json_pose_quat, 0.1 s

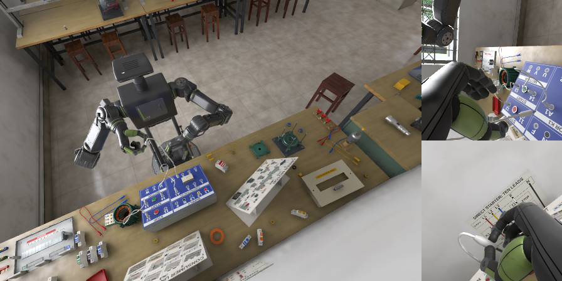R 516 -56 1404, 55 80 -23, 83 -56 0, 0, tips 19 35 106, 20 55 108, 6 45 63, -10 43 56, -22 42 51. L 468 27 1148, 47 -35 -81, 58 81 -1, 48, tips 15 -15 124, 21 -77 125, 4 -78 125, -12 -80 122, -28 -75 109. Base. Camera 941 30 2018, -48 19 -86, 43 90 -4
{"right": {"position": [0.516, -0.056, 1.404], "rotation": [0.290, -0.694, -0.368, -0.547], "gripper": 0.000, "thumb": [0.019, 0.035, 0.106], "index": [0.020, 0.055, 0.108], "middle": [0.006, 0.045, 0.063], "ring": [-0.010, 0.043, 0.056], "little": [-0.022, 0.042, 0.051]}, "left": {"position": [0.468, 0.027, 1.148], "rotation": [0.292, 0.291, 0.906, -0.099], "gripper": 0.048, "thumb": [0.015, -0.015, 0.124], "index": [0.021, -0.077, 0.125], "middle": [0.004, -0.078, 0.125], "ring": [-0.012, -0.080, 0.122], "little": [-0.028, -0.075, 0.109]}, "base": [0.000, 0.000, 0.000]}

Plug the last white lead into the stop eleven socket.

{"right": {"gripper": 0.001, "thumb": [0.020, 0.047, 0.101], "index": [0.021, 0.044, 0.101], "ring": [-0.011, 0.042, 0.056]}, "left": {"gripper": 0.030, "thumb": [0.015, -0.024, 0.124], "index": [0.021, -0.067, 0.125], "middle": [0.004, -0.066, 0.125], "ring": [-0.012, -0.068, 0.122], "little": [-0.028, -0.070, 0.110]}}
